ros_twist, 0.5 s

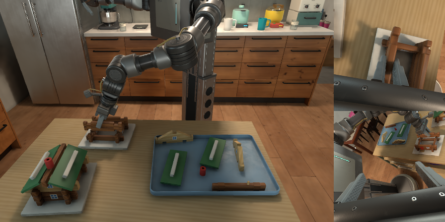R 419 -160 522, -15 79 -59, 92 -11 -38, 110. L 643 200 101, 33 -28 -90, -65 -76 0, 15. Base. Camera 878 1036 639, -50 -70 -51, -81 58 -2

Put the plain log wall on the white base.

right_twist: {linear: {x: 0.000, y: 0.000, z: 0.000}, angular: {x: 0.00, y: 0.00, z: 0.00}}
right_gripper: {position: 0.110}
left_twist: {linear: {x: 0.002, y: 0.002, z: -0.050}, angular: {x: 0.00, y: 0.00, z: 0.00}}
left_gripper: {position: 0.000}
cmd_vel: {linear: {x: 0.000, y: 0.000}, angular: {z: 0.000}}
